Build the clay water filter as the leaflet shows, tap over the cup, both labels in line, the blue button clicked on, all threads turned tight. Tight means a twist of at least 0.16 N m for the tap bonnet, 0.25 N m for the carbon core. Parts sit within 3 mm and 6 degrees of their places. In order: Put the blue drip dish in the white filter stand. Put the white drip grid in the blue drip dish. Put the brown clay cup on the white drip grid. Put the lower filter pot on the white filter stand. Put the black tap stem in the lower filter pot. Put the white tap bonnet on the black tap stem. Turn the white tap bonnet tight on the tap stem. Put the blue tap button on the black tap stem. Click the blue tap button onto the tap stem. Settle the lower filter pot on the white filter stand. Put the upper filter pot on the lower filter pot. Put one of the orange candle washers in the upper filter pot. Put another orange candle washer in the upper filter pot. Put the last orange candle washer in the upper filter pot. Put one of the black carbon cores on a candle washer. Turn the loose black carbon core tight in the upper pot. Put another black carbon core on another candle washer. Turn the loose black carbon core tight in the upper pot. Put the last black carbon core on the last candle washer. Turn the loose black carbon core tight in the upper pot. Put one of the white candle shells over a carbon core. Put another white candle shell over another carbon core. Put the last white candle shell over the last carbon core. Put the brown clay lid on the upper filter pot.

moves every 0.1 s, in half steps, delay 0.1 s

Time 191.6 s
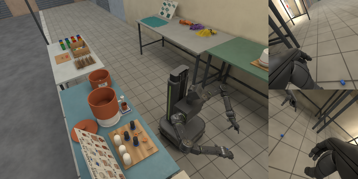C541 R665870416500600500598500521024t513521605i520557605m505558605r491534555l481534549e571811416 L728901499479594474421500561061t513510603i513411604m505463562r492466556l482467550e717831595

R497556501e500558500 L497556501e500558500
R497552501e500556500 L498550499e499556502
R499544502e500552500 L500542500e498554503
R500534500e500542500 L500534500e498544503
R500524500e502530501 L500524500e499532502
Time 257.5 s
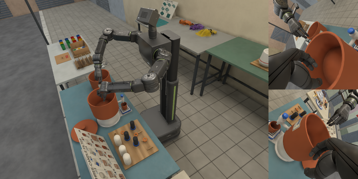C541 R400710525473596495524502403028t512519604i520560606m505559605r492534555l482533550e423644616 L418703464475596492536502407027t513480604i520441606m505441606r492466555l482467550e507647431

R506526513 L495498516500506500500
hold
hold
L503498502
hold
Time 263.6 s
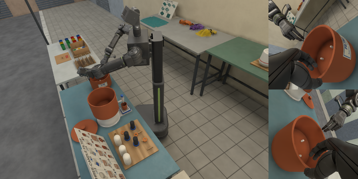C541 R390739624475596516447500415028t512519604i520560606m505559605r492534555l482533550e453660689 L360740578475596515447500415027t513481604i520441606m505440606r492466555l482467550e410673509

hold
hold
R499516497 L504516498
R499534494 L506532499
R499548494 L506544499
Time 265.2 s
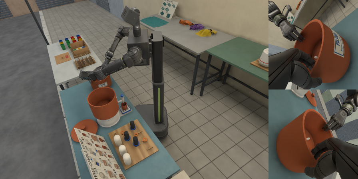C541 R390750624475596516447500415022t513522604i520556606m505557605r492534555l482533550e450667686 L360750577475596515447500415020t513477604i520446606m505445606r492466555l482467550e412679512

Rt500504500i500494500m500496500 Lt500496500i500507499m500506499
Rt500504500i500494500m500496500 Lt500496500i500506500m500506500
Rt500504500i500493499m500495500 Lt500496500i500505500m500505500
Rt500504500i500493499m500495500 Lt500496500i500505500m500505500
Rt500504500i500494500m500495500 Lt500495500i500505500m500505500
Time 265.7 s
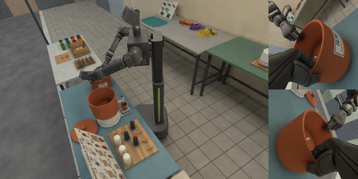C541 R390750624475596516447500415008t513528605i520547605m505550605r492534555l482533550e450667686 L361750577475596515447500415006t513472605i520454606m505452605r492466555l482467550e412679512

Rt500500499i499500500m500495500 Lt500499499i499502499m500501499
Ri499500499m500495500 Lt502478490i497511494m499510494r500500499l500500499
Ri499500499m500495500 Lt506460474i494521487m498519486r500500498l500500498
Rt502522492i497485494m499492495r500500499l500500499 Lt510453460i493527481m498525481
Rt506541476i493476488m498483488r500500498l501500498 Lr500500498l501500498
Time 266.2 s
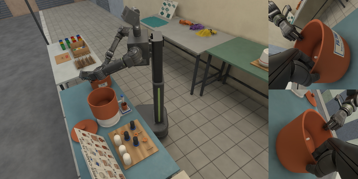C541 R389750624475596516447500415005t513528604i520545606m505544606r492534555l482533550e450667686 L360750577475596515447500415000t513468604i520456605m505455604r492466554l482467549e412679513

Rt510550459i489470481m498477481 Li493527482r500500498l501499498
Ri488472482m498479483r500500498l501500498 Lm498525482r500500498
Rr500500498l501500498 Lr500500498l500500498
Ri489471481r500500498
Rt509547460m498478483r500500498l500500498 Lt509455462r500500498l500500498
hold
Rr500500498l500500498 Lr499500498l500499498
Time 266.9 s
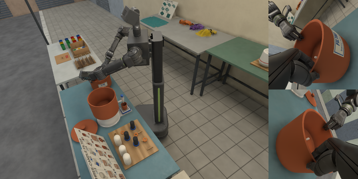C541 R389750624475596515447500415000t513531604i521544606m505543604r492534551l483533546e450667686 L360750577475596515447500415000t512468603i520456605m505455604r492466549l482466545e412680512

hold
Rr500500498l500501498
Lt510455462r500499499l500499499
hold
Rr499501499l500501499
L504494498
hold
Lr500499499
Rr500501499l500501500
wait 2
R501462498502498501500 L505458496500498500500e495468478
R499424494502494501500 L508420486500494500500e490442449
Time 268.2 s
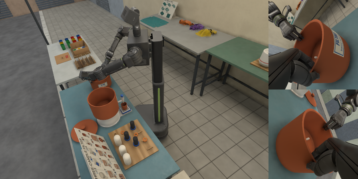C541 R389750624475596515447500415000t513531604i521544606m505543604r492535547l482535543e450667686 L360750577475596515447500415000t513468603i520456605m505455604r492465547l482465543e412679512

R489388479502484501500 L518386464501482503500e492416403
R484368462502472501500 L533366436501470503500e504398373
R476368447502462501500e463410479 L543366416502460501500e518394365
R470372442500458500500e464430478 L548370412501456498500e533392372
R466378441501456498500e465450473 L548376415501456498500i492528481r500499500e544392388
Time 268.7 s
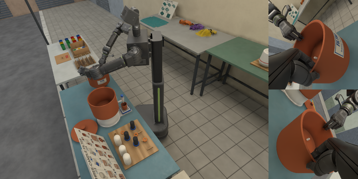C541 R386732620473595513459500409000t514531604i521544606m505543604r492535547l482535543e448654686 L364732570472595512459499409000t513468603i520456605m505454605r492465547l482465543e412663493

R463380442500456500500e461464468 L547378421501456498500e550398404
R464380440500454500500e455470463 L548378424501456498500e557402416
R465378436499456502500e451474458 L547378425500456500500e567404424
R465378431499456502500e446476450 L548378426500454500500e573406432
R465378428499456502500e443478441 L550378427500454500500e577420437
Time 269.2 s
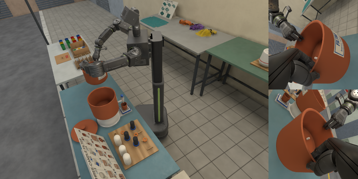C541 R378709607472596504489501401000t514531604i521544606m505543604r492535547l482535543e441646681 L373708553471596503489500401000t513468603i520456605m505455605r492464547l482465543e423642472

R466378427500456500500e439476431 L550378432500454500500e580432444
R466380427500456500500e435474422 L549378436500456500500e580458444
R465380424499456502500e437472411 L547380440500456500500e577470449
R466384422499458502500t508547461r500501500e438472403 L545382443500456500500e572476456
R471392425499462502500e446466398 L542390448500458500500e563476466
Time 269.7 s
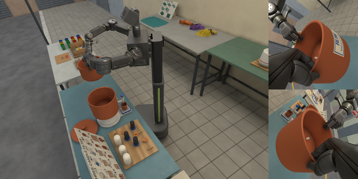C541 R369685592472596494522500402000t514531604i521544606m505544604r492535547l482535543e429640667 L382685539472596494521500402000t514468603i520456605m505455605r492464547l482465543e440629458

R478406437500466500500e457466403 L538402458500464500500e552480478
R488434459499478502500e472474431 L528430475500476500500e531486489
R497462482e485486460 Lt508455463e514490497
Re493494484
hold
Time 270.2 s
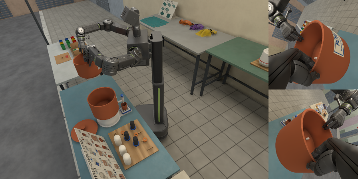C541 R364669579474596488542500409000t513531604i521543606m505544604r492536547l482535543e421635651 L388669530474596489542501409000t514468603i520456605m505455605r492464547l482465543e451626453

L505490503
R506490501502500501500
hold
hold
hold
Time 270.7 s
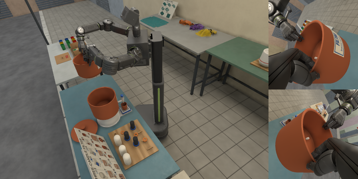C541 R364669579474596488542500409000t513531604i521543606m505544604r492536547l482535543e421634651 L388669530474596488542500409000t513468603i520456605m505455605r492464547l482465543e451626453

R507492504 B500500503
B500500512
B500500525
B500500539
B500500551
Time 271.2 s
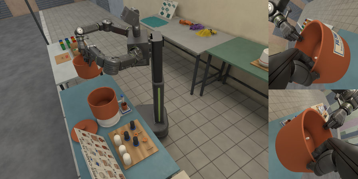C541 R363669575475596487545500411000t513531604i521543606m505544604r492536547l482535543e418634648 L389669527474596487545500411000t513468603i520456605m505455605r492464547l482465543e455626451

B500500561
B499500569
B499500575
B499500578
B500500579
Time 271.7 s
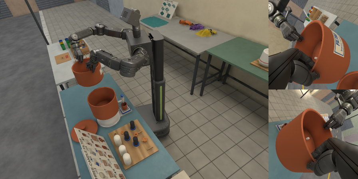C541 R365669543478596482564500423000t513531604i521543606m505544604r492536547l482535543e403634627 L401669502478596482564500423000t513468603i520456605m505455605r492464547l482465543e482626443

B500500577
B500500573
B499500566
B499500557
B500500547
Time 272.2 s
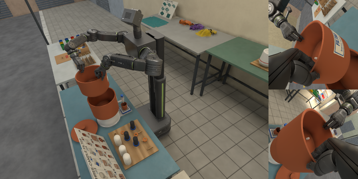C541 R378669507484596477582500443000t513531604i521543606m505543604r492536547l482535543e391634597 L423669476483596477582501443000t513468603i520456605m505455605r492464547l482465543e517626442

B500500535
B500500521
Lt507456464
hold
hold
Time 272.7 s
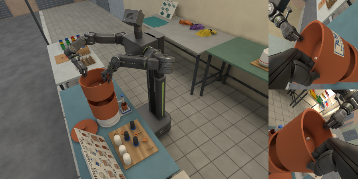C541 R385669493486596475588500453000t513531604i521543606m505544604r492536547l482535543e389635585 L434669468486596475588501452000t513468603i520456605m505455605r492464547l482465543e530626444

hold
hold
hold
hold
Rt507547462m498478482
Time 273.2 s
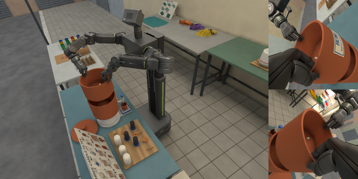C541 R385669494486596475588500452000t513531604i521543606m505544604r492536547l482535543e389634585 L434669468486596475588500452000t513468603i520456605m505455605r492464547l482465543e530626444

hold
hold
hold
R504504505 L504504505
R502518504 L502518504
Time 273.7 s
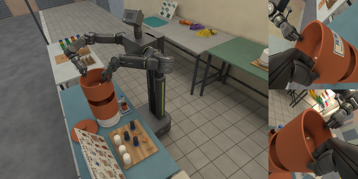C541 R385669494486596475588500452000t513531604i521543606m505543604r492536547l482535543e389634585 L433669468486596475588500452000t513468603i520456605m505455605r492464547l482465543e530626444

R502526504 L502526504
R501524506 L500522504
R503512507 L501512506
hold
hold
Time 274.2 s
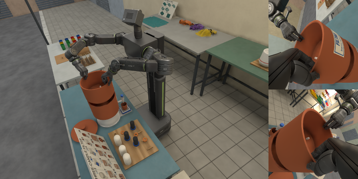C541 R385675493486596475588500452000t513531604i521543606m505543604r492536547l482535543e388638585 L433674468486596475588500452000t513468603i520456605m505455605r492464547l482465543e530628443

hold
hold
hold
R505498508 L503500507
R505504510501502503500 L505508508501502503500
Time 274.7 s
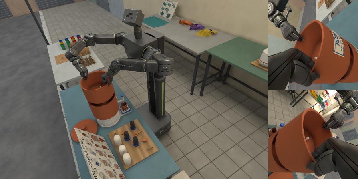C541 R385675493486596475588500452000t513531604i521543606m505543604r492536547l482535543e388638585 L433675468486596475588500452000t513468603i520456605m505455605r492464547l482465543e530628443

R507508511 L506514509
R507510511502502504500 L506514509502502504500
R507508511 L505512508
R506506509 L503510507
R505504508 L503506507
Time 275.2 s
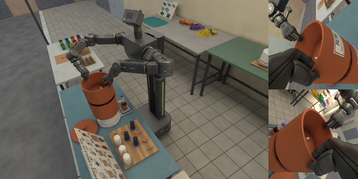C541 R385679494485596476587502451000t513531604i521543606m505543604r492536547l482535543e387639586 L433679468484596476587503451000t513468603i520456605m505455605r492464547l482465543e530631442

R503502507 L503504507
R503498507499500502500
hold
R506492506
Lt507456465i492528480
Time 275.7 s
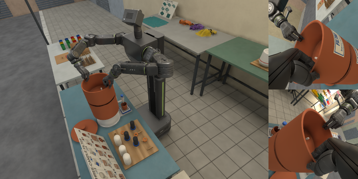C541 R385680494485596476587502451000t513531604i521543606m505543604r492536547l482535543e387640587 L433681469484596476587503451000t513468603i520456605m505455605r492464547l482465543e530632442

hold
hold
R503496507500500500500 L501492506498500499500
R500500507498500499500e500502496 L501496506497500498500
R500502507e499508497 L501498506
R503502507498500499500e499508497 L501500506
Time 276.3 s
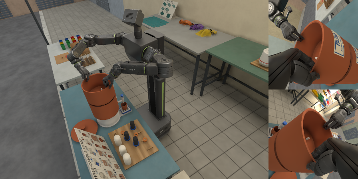C541 R385681494485596476587501451000t513530604i521543606m505543604r492536547l482535543e387640587 L433682468484596476587502451000t513468603i520456605m505455605r492464547l482465543e530631442

R503500507e499508497 L503500507
R505502508e500502496 L503500507e492512495
R504502505e501502494 L505502508e492514495
R504502505e501502494 L504502505e493512496
Re501504494 Le494504499
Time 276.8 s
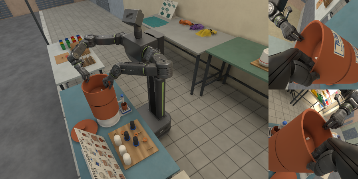C541 R385683494486596475587500451000t512530604i521543606m505543604r492536547l482535543e387641587 L433683469485596475587501451000t513468603i520456605m505455605r492464547l482465543e529633441

R503500507 L503500507
hold
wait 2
R501490506500500500500 L501490506500500500500
hold
hold
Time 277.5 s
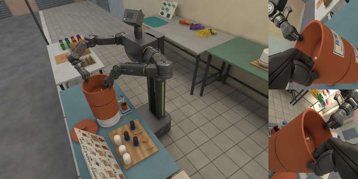C541 R385683494486596475587500451000t512530604i521543606m505543604r492536547l482535543e387642587 L433684469484596475587502451000t512468603i520456605m505455604r492464547l482465543e529634441

hold
L503490507
R503488507 L503488507
hold
hold
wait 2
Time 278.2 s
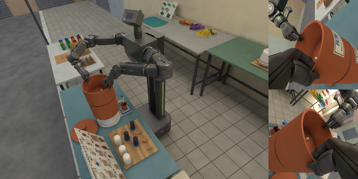C541 R385683494486596475587500451000t512531604i521543606m505543604r492536547l482535543e387641587 L433683469484596475587502451000t512468603i520456605m505455605r492464547l482465543e529634441

L503488507
hold
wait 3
R504498505t502529486i494484493m499488493 L504500505t502473487i496516492m499514492
Rt500501500i500499500m500499500 Lt500499500i500501500m500501500
R504498505500500500500t500499500i499501500m500501500 Lt500501500i500499500m500499500
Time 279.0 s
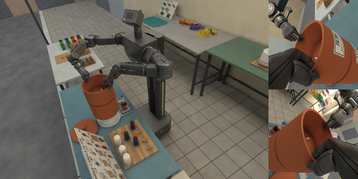C541 R385683494486596475587500451001t512530604i521543606m505543604r492536547l482535543e387641587 L433683469484596475587502451000t513468603i520456605m505455605r492464547l482465543e529633441

R503496507t500499499i498502500m500502499 Lt500501500i500498500m500498500
Rt500499499i499502500m500502499 Lt500501499i500498499m500499499
Rt500499499i500503500m500503500 Lt500502499i500498499m500498499
Rt500494500i500513499m500509501r500500501l500498502 Lt500507500i500491500m500492500r500501503l500501503
Rt500493500i500518497m500510501r500498505l501498503 Lt500507500i500490500m500491500
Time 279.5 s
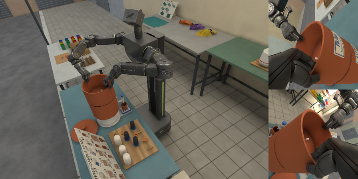C541 R385683495486596475587500451007t513527604i520545606m505546604r492536547l482535543e387642587 L433683469484596475587502451007t512472604i520453605m505452605r492464547l482465543e529633441

Rt500495501i500517498r500499504l500498505 Lt500505501r500502506l500502505
Rt500499500i500505499 Li500497500r500500503
Rt500501501i500498501r500498503l500499502 Lr500500503l500500502
Rr500498503l501500501 Lr500500502l500500501
R501490503i500497500r500499503l501500501 L502482501l501500501
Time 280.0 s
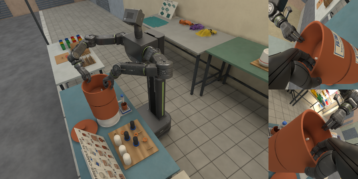C541 R385683495486596475587500451024t513521604i520560605m505556605r492534552l482533548e387642587 L433683469484596475587502451022t512478604i520443605m505443605r492465552l482467548e529633441

R501476503499500502500l501500501 L502452501r500500502
R501460503l500500501 L502424501r500500501l500500501
R503450502r500501501l500500501 L502410504l500500501
R503454502 L502424504r500501501
Rl500500501 L501452503
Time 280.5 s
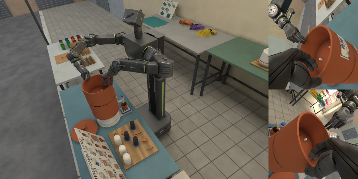C541 R385678495485596475587500451022t513522605i520557605m505556605r492533555l482533549e387640587 L433673469484596475587502451022t512478604i520444605m505443605r492465555l482467549e530631442

R501486503
hold
L501498503
hold
hold
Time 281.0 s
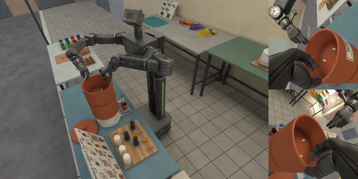C541 R385674495485596475587500451022t513522605i520557605m505556605r492534556l482533550e387638586 L433668469484596475587502451022t512478604i520444605m505443605r492466556l482467550e529629442

hold
R501498506
R500500507 L500500504
hold
L500500504
